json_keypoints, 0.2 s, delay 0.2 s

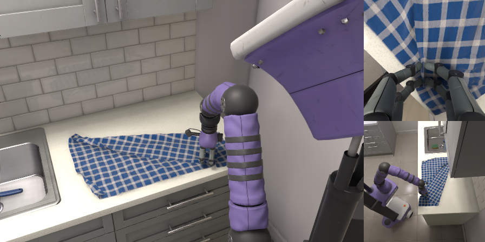R 198 -460 925, 0 0 -100, -5 -100 0, 3, tips 18 -11 146, 18 8 145, -18 8 145, -18 -11 146. Camera 168 629 1860, 10 -82 -57, -99 -12 0
{"arm": {"points": [197.8, -460.0, 1044.8, 198.9, -448.1, 924.9, 197.7, -471.5, 924.8], "thumb": [18.5, -10.9, 146.0], "index": [18.4, 8.4, 145.4], "middle": [-18.4, 8.0, 145.2], "ring": [-18.4, -10.6, 145.7]}}

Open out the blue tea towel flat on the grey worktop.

{"arm": {"points": [198.1, -460.1, 1048.5, 198.9, -449.5, 928.6, 197.9, -469.7, 928.5], "thumb": [18.5, 1.2, 141.0], "index": [18.4, -9.0, 138.1], "middle": [-18.4, -7.8, 138.2], "ring": [-18.4, 7.0, 138.0]}}
